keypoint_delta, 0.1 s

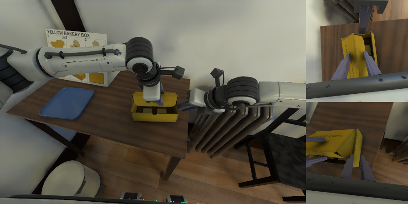R 133 409 324, -34 82 45, 92 40 -3, 20. L 35 356 341, 25 90 36, -3 38 -92, 44. Base. Head 3 49. Camera 1268, 0 75 66, 100 0 0

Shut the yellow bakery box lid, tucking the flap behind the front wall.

R497508501507506497500501496 L499529477500496532500472533 B500500500 E501500
